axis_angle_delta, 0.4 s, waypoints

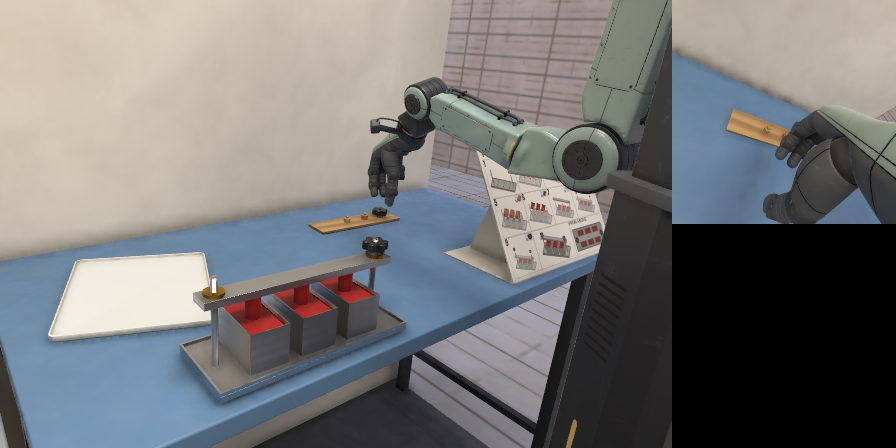R 519 220 135, 1 0 -100, 99 10 1, 48, tips 19 23 149, 31 89 150, 8 90 150, -13 49 80. Base. Camera -562 523 448, 93 -17 -33, -16 -99 6

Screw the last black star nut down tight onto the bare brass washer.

position: 14.0 -3.5 -4.2; rotation: 0.09 -0.53 -0.84 1.7; gripper: 4.7; thumb: 0.0 0.0 0.0; ring: 0.0 0.0 0.0
base: 0.0 0.0 0.0
